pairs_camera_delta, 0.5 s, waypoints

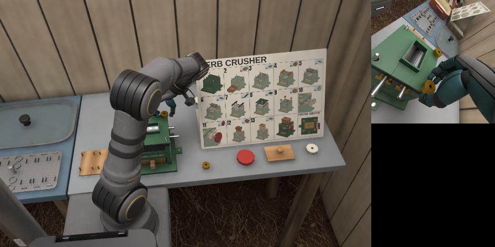R -69 -31 1120, 6 66 75, -99 -4 11, 31, tips 12 17 104, 18 61 105, 3 60 105. Base. Camera 956, -5 -66 -75

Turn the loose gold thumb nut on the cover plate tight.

position x=+2 y=+0 z=+0 rotation rx=-1.9 ry=-22.7 rz=-25.5 grip=+1 thumb thumb_x=+0 thumb_y=-1 thumb_z=+0 index index_x=+0 index_y=-1 index_z=+0 middle middle_x=+0 middle_y=+0 middle_z=+0 | base forward=+0 left=+0 turn_left=+0.0
